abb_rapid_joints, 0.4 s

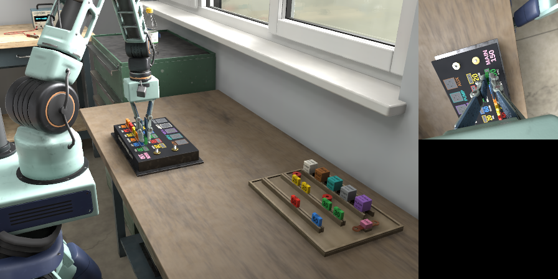R joints -33 31 17 114 -16 38 -29, 328 322 93, 0 -2 -100, -100 1 0, 8. Torso joints 369. Base. Camera -14 -897 645, 38 83 -41, 91 -42 0
MoveAbsJ [-33.1,31.5,17.5,114.0,-15.6,37.7,-29.0], vmax, fine, tool0;
g_MoveTo 7.5;
Set_torso [369.5];
Set_base [0.0,0.0,0.0];

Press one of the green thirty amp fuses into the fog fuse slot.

MoveAbsJ [-33.4,32.5,17.1,113.9,-16.0,36.8,-28.6], vmax, fine, tool0;
g_MoveTo 0.0;
Set_base [0.0,-0.1,0.0];
